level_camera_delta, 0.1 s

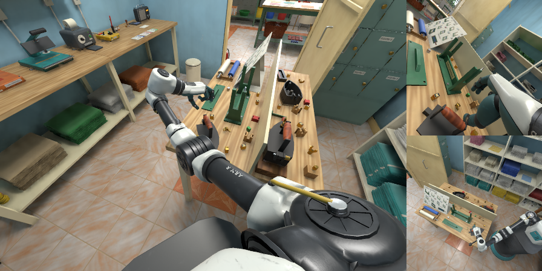R 8 431 576, 40 92 4, 83 -38 40, 56, tips 15 11 125, 23 82 126, 6 82 125, -10 40 66, -21 39 60. Base. Head -29 47. Camera 613, 1 75 66, 100 -1 0

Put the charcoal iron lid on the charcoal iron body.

R489530477513507488499t500500500i500500501m500500500r500501499l500500500 B500500500
